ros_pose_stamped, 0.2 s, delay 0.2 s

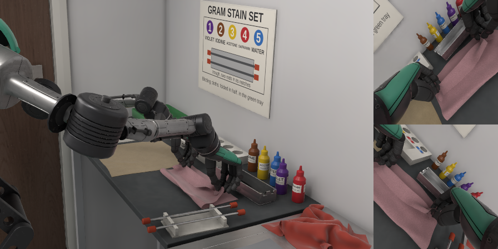R 585 -225 881, 0 0 -100, 97 26 1, 0, tips 17 46 121, 21 59 126, 4 56 125, -12 55 122, -27 57 109. L 575 -39 879, 1 0 -100, -97 22 -1, 0, tips 16 -47 121, 22 -58 126, 4 -55 124, -12 -55 122, -28 -58 109. Base. Camera -12 -1218 1422, 43 85 -31, 90 -45 1
right_pose: {position: {x: 0.5849, y: -0.2255, z: 0.8815}, orientation: {x: 0.609, y: 0.793, z: 0.003, w: 0.000}}
right_gripper: {position: 0.0000}
right_thumb: {thumb_x: 0.0171, thumb_y: 0.0461, thumb_z: 0.1212}
right_index: {index_x: 0.0213, index_y: 0.0595, index_z: 0.1260}
right_middle: {middle_x: 0.0042, middle_y: 0.0556, middle_z: 0.1246}
right_ring: {ring_x: -0.0122, ring_y: 0.0552, ring_z: 0.1218}
right_little: {little_x: -0.0273, little_y: 0.0570, little_z: 0.1092}
left_pose: {position: {x: 0.5749, y: -0.0390, z: 0.8788}, orientation: {x: -0.623, y: 0.782, z: -0.004, w: 0.006}}
left_gripper: {position: 0.0000}
left_thumb: {thumb_x: 0.0157, thumb_y: -0.0471, thumb_z: 0.1208}
left_index: {index_x: 0.0215, index_y: -0.0585, index_z: 0.1256}
left_middle: {middle_x: 0.0039, middle_y: -0.0555, middle_z: 0.1241}
left_ring: {ring_x: -0.0123, ring_y: -0.0552, ring_z: 0.1217}
left_little: {little_x: -0.0276, little_y: -0.0575, little_z: 0.1090}
base: {forward: 0.0000, left: 0.0000, turn_left: 0.000}

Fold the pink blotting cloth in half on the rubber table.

right_pose: {position: {x: 0.5871, y: -0.2262, z: 0.8834}, orientation: {x: 0.609, y: 0.793, z: 0.003, w: 0.001}}
right_gripper: {position: 0.0207}
right_thumb: {thumb_x: 0.0145, thumb_y: 0.0288, thumb_z: 0.1245}
right_index: {index_x: 0.0212, index_y: 0.0638, index_z: 0.1251}
right_middle: {middle_x: 0.0042, middle_y: 0.0642, middle_z: 0.1252}
right_ring: {ring_x: -0.0122, ring_y: 0.0643, ring_z: 0.1218}
right_little: {little_x: -0.0271, little_y: 0.0662, little_z: 0.1092}
left_pose: {position: {x: 0.5777, y: -0.0387, z: 0.8800}, orientation: {x: -0.623, y: 0.782, z: -0.005, w: 0.006}}
left_gripper: {position: 0.0209}
left_thumb: {thumb_x: 0.0152, thumb_y: -0.0288, thumb_z: 0.1245}
left_index: {index_x: 0.0211, index_y: -0.0639, index_z: 0.1252}
left_middle: {middle_x: 0.0040, middle_y: -0.0642, middle_z: 0.1253}
left_ring: {ring_x: -0.0123, ring_y: -0.0646, ring_z: 0.1217}
left_little: {little_x: -0.0276, little_y: -0.0661, little_z: 0.1090}
base: {forward: 0.0001, left: -0.0001, turn_left: 0.000}
